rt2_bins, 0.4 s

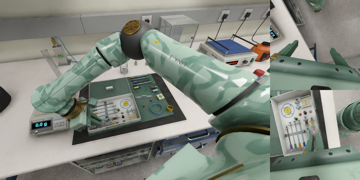R 423 -34 66, -12 -40 -91, -96 29 0, 9. L 342 382 237, 0 -1 -100, -57 82 0, 110. Base. Camera 149 -43 508, 57 -37 -73, -54 -84 0

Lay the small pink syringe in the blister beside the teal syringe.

0 130 128 112 126 129 128 241 128 128 128 128 128 128 0 128 128 128
